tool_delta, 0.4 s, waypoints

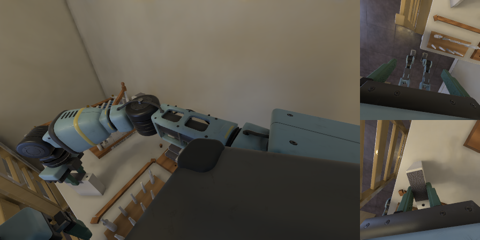R -399 469 233, -1 100 0, 0 0 100, 31. L -210 304 -5, 0 100 0, 53 0 85, 110. Base. Head -57 38. Camera 607, 0 62 79, 100 0 0

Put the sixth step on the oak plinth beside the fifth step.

R494504479500500501469 B500500500
